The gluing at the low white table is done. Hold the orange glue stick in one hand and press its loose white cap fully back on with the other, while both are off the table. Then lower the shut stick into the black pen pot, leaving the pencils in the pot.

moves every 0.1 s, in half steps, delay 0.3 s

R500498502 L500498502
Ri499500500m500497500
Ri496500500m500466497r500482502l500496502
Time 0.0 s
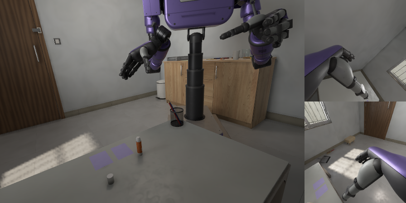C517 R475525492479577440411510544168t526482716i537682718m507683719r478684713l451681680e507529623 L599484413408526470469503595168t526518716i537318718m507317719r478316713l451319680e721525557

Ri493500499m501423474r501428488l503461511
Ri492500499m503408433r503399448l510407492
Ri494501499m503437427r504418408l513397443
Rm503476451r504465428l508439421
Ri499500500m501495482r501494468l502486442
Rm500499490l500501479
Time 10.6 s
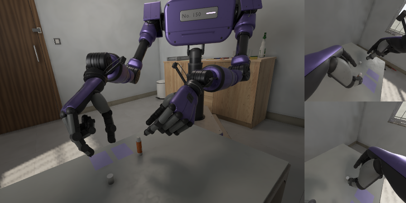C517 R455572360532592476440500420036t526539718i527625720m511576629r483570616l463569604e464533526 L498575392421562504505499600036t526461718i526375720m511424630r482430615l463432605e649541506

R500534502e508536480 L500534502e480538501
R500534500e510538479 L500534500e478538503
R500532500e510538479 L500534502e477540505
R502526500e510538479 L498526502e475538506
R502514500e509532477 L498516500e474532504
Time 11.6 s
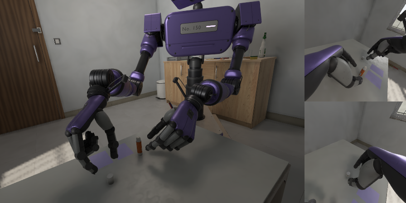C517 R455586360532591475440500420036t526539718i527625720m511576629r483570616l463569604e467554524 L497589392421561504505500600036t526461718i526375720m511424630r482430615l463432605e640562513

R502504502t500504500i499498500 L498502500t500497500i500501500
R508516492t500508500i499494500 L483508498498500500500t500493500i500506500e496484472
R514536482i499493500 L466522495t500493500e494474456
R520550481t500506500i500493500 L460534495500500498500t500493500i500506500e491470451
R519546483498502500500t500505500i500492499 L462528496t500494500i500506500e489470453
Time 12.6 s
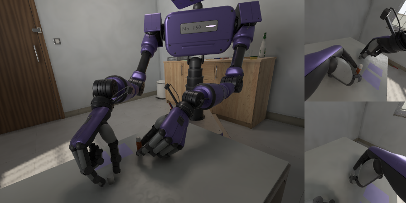C517 R460599355533591476440501420016t526552718i527611720m511576629r483570616l463569604e471554521 L486597390421562504505500600016t526448718i527386720m511424630r482430615l463432605e638556503

Rt500505500i501495500m499500500 Lt500495500i500507500
Rt500505500i501494500 Lt500495500i501507500m499500500
Rt500505500i501495500 Lt500495500i501507500
Rt500505498i500495498m500500499 Lt500494498i501507498l500500499
Rt502517494i502483493m501500495r500501496l500500497 Lt501482494i502518493m500500495r500499496l501499496
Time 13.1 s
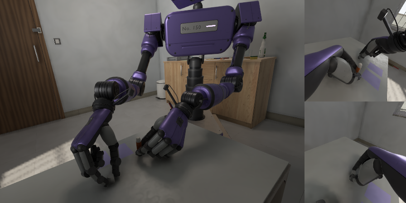C517 R460599355532591475439500421006t526558718i529605720m510576630r483570616l463569604e472554521 L486598390421562504505500600006t527442718i527395720m511424630r482430615l463432605e638556503

Rt503529490i504472489m501499494r500500495l501500495 Lt503470489i505529488m501501494r500500495l501499495
R500498502t504533489i505470488m501500494r500500495l501501496 Lt503467488i505531487m501501494r500500495l501499496
Ri504470488m500500494r500500495l501501496 Lt503467488i505532487m500500494r500500495l501499496
Ri502469488m501500495r500501495l501501496 Lm500500494r500499495l501499496
Rm501500495r500501495l501501496 Lm500500495r500499495l501499496
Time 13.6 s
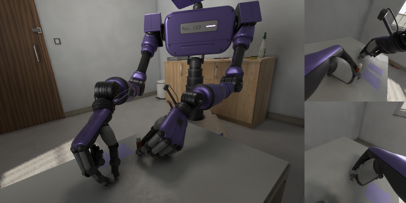C517 R460599355532591475439500421002t525561717i533602719m511576623r483571610l463569599e472554521 L486598390421562504505500600002t526440717i528398719m511424624r483429610l463430599e638556503

Rm501500495r500501495l500501496 Lm500500495r500499495l500499496
Rt507531489m500500495r499501495l500501496 Lm500500495r500499495l500499496
Rm500500495r499501495l500501496 Lm500500495r499499495l500499496
Rm500501496r499501496l500501497 Lt504467488m500499495r499499496l500499496
Rm500502497r500502497l500501497 Lr499498497l500499497
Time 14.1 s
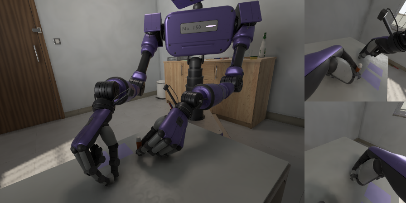C517 R460599355532591475439500421002t525561717i530602719m512576615r483571603l462571593e472554522 L486598390421562504505500600003t526440717i528398719m511423616r483428603l462428593e638556503

L500498500m500498497r500497498
Rm500501498r500503499l500501499 L502496500
L502496500
hold
hold
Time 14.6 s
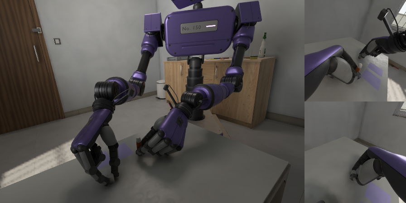C517 R460599355532591475439500421003t525561717i530602719m512578610r483574598l461573589e472554521 L486598390421562504505500600004t527440717i528398719m512421610r483426598l461427589e638556503

hold
R505476505500496500500 L503490503e505488478
R508454508500494500500 L507482503500502500500e515488468
R512428509500490500500 L513472501500504500500e529484455
R519416512500486500500t508531489r499501499 L515470501500506500500e541480444
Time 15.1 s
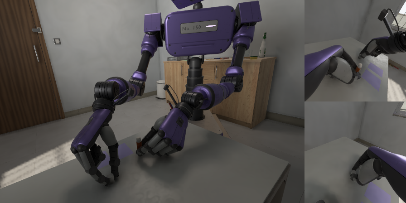C517 R460598355533591476440500420004t525561717i530602719m512579609r483575598l461573589e471554522 L486597390421562504505500600004t527440717i528398719m512421610r483425598l461427589e639556502

R523410513502484500500 L520474499500508500500e547476438
R529412518502484498500 L525480502500510500500e553474437
R537422527502484498500 L529484502e557472436
R549434534503482497500 L531490501502508502500e558470438
R560448540503480497500 L533494501502510502500e554468441
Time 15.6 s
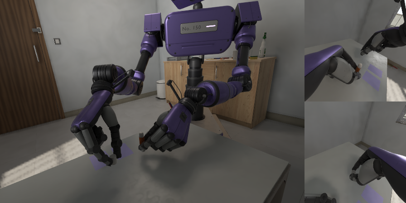C517 R466575360534592478450498414004t528561717i530602719m512579609r482576598l461573589e467551521 L492591390422562506508501600004t527440717i528398719m512421610r483425598l461427589e650554493

R567462544503480497500 L533496501502510500500e548472450
R573478551503482497500 L533496503502508500500e541478462
R576490553503484497500 L533496503502508500500e535482472
R577494550503484497500 L533496501500508500500e533482474
R577496550503482497500 L531494501500508502500
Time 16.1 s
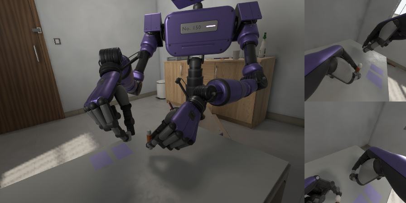C517 R483564372536592484463498407004t528561717i530602719m512579609r482576598l461573589e466554524 L501590390422562509513501599004t527440717i528398719m512421610r483425598l461427589e665551484

R576496553503482497500 L533498501502506500500
R574498553503484497500 L533498503502506500500
R568500546503484495500 L530496504500506500500
R558504538503486497500 L525496502500506500500
R536514525505490497500 L517498502
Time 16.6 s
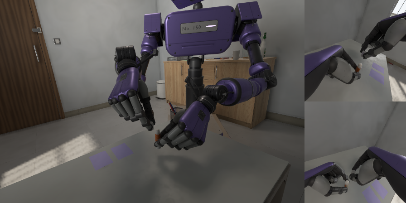C517 R501563385537592487473498404004t528561717i530602719m512579609r482576598l461573589e470560531 L509589389422562513517501599004t527440717i528398719m512421610r483425598l461427589e675550480

R518522514 L511496504
R506516507 L507498503502502500500
hold
L498496502500502500500
hold
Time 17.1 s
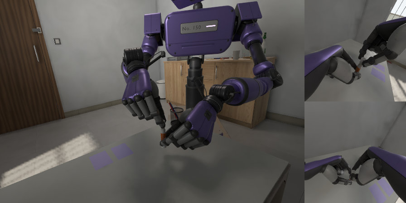C517 R510567391540591492480500402004t528561717i530602719m512579609r482576598l461573589e472562535 L514589390423562515520500598004t527440717i528398719m512421610r483425598l461427589e681549479

R500500502498500500500
R503502505486500503500
R505506511474500504500
R504510516472500504500
R503512514476502503500
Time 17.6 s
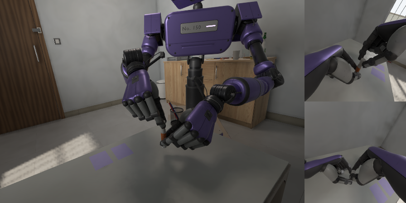C517 R510568391538591486480494402004t528561717i530602719m512579609r482576598l461573589e472563537 L513589390423562516520500598004t527440717i528398719m512421610r483425598l461427589e681548478

R502510508484500502500
R501508504
R500504498 L500498502
R499502494502500500500
R498500492508500498500
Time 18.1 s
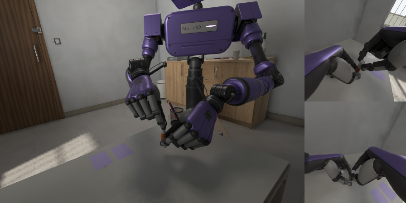C517 R510570392536589473481478404004t528561717i530602719m512579609r482576598l461573589e473570551 L513589390423562516520500598004t527440717i528398719m512421610r483425598l461427589e681548478

R498498490514502497500
R498496490518500496500
R498494490520500498500
R498494490520500498500
R500496492520500496500
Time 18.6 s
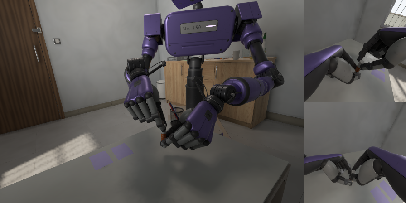C517 R510571390538590481480488403004t529560717i530602719m512579609r482576598l461573589e473567544 L514589389423562516520500598004t527439717i528398719m512421610r483425598l461427589e681548478

R501498494518500496500
R500500498512500499500
R501500504500500502500
R502500510489500505500
R502498510488500503500
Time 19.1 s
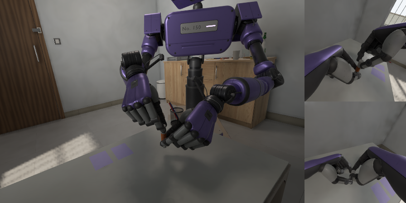C517 R510571389542591497480506402004t528561717i530602719m512579609r482576598l461573589e472561531 L514589390423562516520500598004t527440717i528398719m512421610r483425598l461427589e681548478

R501500506494500501500
Rt504531489
hold
hold
hold
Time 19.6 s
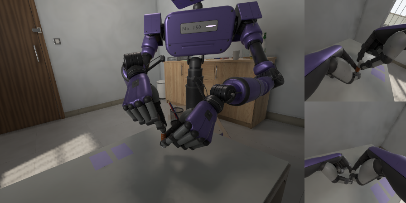C517 R510572390540591492480500402004t528561717i530602719m512579609r482576598l461573589e472563536 L514589389423562516520500598004t527440717i528398719m512421610r483425598l461427589e681548478

R500494500504500499500t502516495i501484494 L501494504504500499500
R500492498508500498500t501500500i500499500l500500501 L501492504506500499500
R501490496510500498500t500499500i500501500l500500501 L501488504508500498500
R499486496510500498500t500498500i500502500l501500500 L501490504510500498500
R487478497510500498500t500497500i500503500l501500500 L501488504512500497500
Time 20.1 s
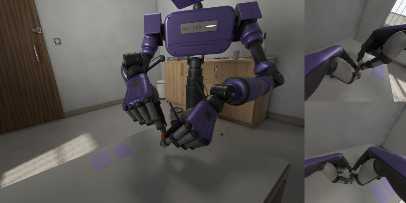C517 R510571389541591494480503402005t528560717i530603720m512579609r482576598l461573589e472562534 L514588390423561517520498598004t527440717i528398719m512421610r483425598l461427589e681548478

R475468499510500498500t500493500i499508500m500499503r500499503l501499503 L501488504514502497500
R468468505t499485500i498516500m500495507r500500506l502496509 L500486502514502497500
R472474511500498500500t499479500i498522500m499500510r500498507l501498506 L501486504513502495500
R480484513492498500500t499475500i498524500m499500511r501494508l501498508 L501486504513500495500e484472475
R490488509484498500500t500474500i499525500m500500511r500496507l501498507 L500484502514500497500
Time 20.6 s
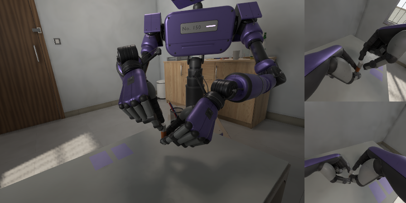C517 R506565389543590502480511403019t528550718i529614720m512576613r482575601l461571593e470557527 L514586390424560524520486597004t527440717i528398719m512421610r483425598l461427589e680544474

R498492509482498500500t500475500i499524500m500499509r500501506l502498505 L505486503516502496500
R500494508484498500500r500501505l501500503 L503486503516502496500
R500494510483498498500l501500502 L503484503516500496500
R500494510483498498500r500499503 L501484504515500495500
R501496512483498498500 L502484502515502495500
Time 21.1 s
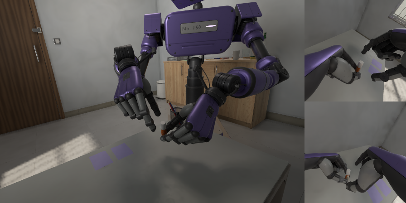C517 R503562391542590490482497402078t527511718i526654720m511576629r483571613l462569603e468561535 L514582392426558534519470593004t527440717i528398719m512421610r483425598l461427589e678538469

R501496514483498498500m500500501 L502484502516502496500
R501498514483500498500 L503484503516500496500
R503496514483500498500 L501482504516500496500
R504496516485498497500 L501484504518500496500
R504496518485498497500 L503486505517502494500
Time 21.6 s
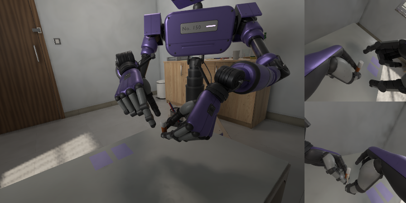C517 R503561393544587475484481403080t527509718i526654720m511576630r483571615l463568604e468567547 L515578393428554543518455588004t527440717i528398719m512421610r483425598l461427589e675534465

R504496516483500498500 L505486503515502495500
R504494516483500498500 L502484502514500497500
R504494516483500498500 L501486504514500497500
R505496513481500498500 L501488504513500495500
R507496513481500498500 L503486503513500495500
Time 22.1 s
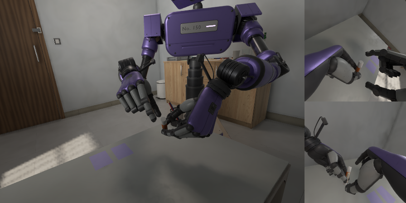C517 R504560396545582464484467407080t527509718i526654720m511576630r483571615l463568604e471572560 L516575394429549551516442580004t527440717i528398719m512421610r483425598l461427589e670529462

R507494513481498498500 L503486503514502497500
R505496513481500498500 L501488504512502497500
R505500511479500499500 L501488504512500497500
R507500511477500499500 L503488503509500496500
R506502509477500499500 L503490503508500498500
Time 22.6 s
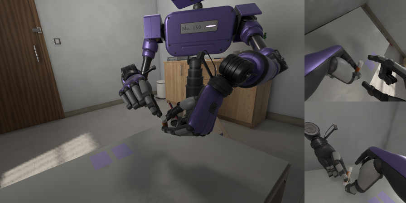C517 R505558398545574450485451414080t527509718i526654720m511576630r483571615l463568604e473575573 L516572395431544557515431571004t527440717i528398719m512421610r483425598l461427589e665524460

R513510505481500498500 L501492504508500498500
R519518502487500497500e515506513 L500494502508500498500e472474492
R524526490e521506493 L500492502
R527530482
R522526479
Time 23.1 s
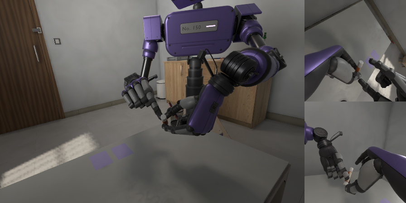C517 R508560399545563437485436425080t527509718i526654720m511576630r483571615l463568604e475577584 L516570396431539561513424564004t527440717i528398719m512421610r483425598l461427589e662521459

R513516485
R507506494
hold
hold
hold
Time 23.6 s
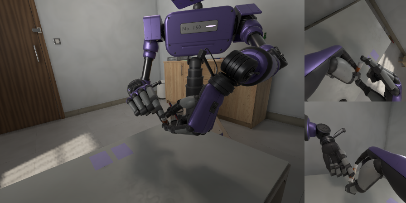C517 R513565394546563437485436425080t527509718i526654720m511576630r483571615l463568604e478578581 L516569396431540561513424564004t527440717i528398719m512421610r483425598l461427589e663520458

Rt500504500i500498500
Rt500505500i500497500
Rt500505500
Rt500504500i500497500
Rt500504500i500497500
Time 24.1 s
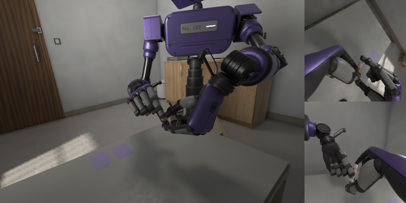C517 R513565394546563437484436425075t527513718i526652720m511576630r483571615l463568604e479578581 L516569396432540561513424564004t527440717i528398719m512421610r483425598l461427589e663520458

R500498502t500504500
Rt499504500i500497500
Rt499504500i500497500
Rt500504500i500497500
Rt500499500i500496500
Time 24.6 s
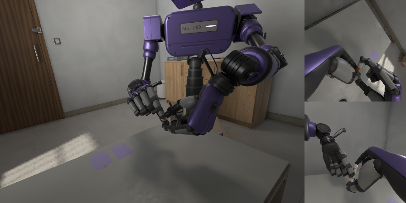C517 R513565394546563437484436425067t526519718i526648720m511576630r483571615l463568604e479578581 L516569396432540561513424564004t527440717i528398719m512421610r483425598l461427589e663520458

hold
Rt500503500i500498500m500500499
Rt501514499i501489499m500500496r500500497l501501497
Rt501526498i502477498m500499494r500500495l501501495
Rt502534496i503468496m500499494r500500495
Rm500500494r500500495l501501496
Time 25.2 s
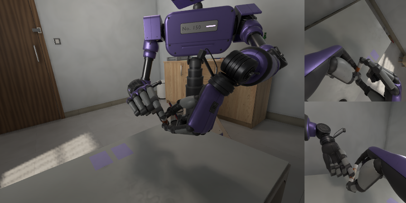C517 R513565394546563437484436425063t527521718i527644720m511576627r483571613l463569602e479578581 L516569396432540561513424564004t527440717i528398719m512421610r483425598l461427589e663520458

Rt502536495i503465495m500500494r500501495l501501496
Ri502465495m500500495r500501495l501501496
Ri502466495m500500495r499501495l500501496
Rm501500495r499501495l500501496
Rm501501495r499501495l500501496
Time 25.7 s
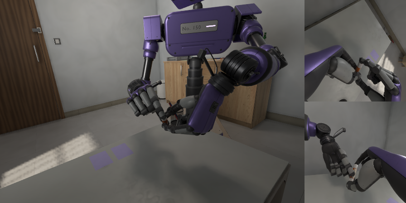C517 R513565394546563437484436425060t527523718i526642719m511575618r483571605l463571595e479578581 L516569396432540561513424564004t527440717i528398719m512421610r483425598l461427589e663520458

Rm500501496r500501496l500501496
Rm500502497r500502497l500501497
Rm500502498r500503498
Rm500502499l500501499
Rm500501499r500502499
